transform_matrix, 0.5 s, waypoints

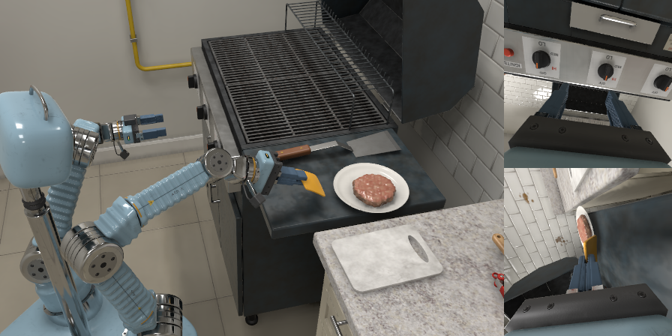R 415 -391 979, 67 -66 -35, -25 24 -94, 4. L 583 195 816, 71 -70 0, 70 71 0, 70. Camera -475 -797 1819, 66 40 -64, 52 -85 0
right matrix: -0.700 -0.253 0.668 0.415 -0.714 0.245 -0.656 -0.391 0.003 -0.936 -0.352 0.979; gripper: 0.004
left matrix: -0.003 0.701 0.714 0.583 -0.002 0.714 -0.701 0.195 -1.000 -0.004 -0.001 0.816; gripper: 0.070

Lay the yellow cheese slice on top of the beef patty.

right matrix: -0.701 -0.272 0.659 0.482 -0.713 0.267 -0.649 -0.492 0.001 -0.925 -0.381 0.984; gripper: 0.007
left matrix: -0.003 0.701 0.713 0.583 -0.001 0.713 -0.701 0.195 -1.000 -0.003 -0.002 0.816
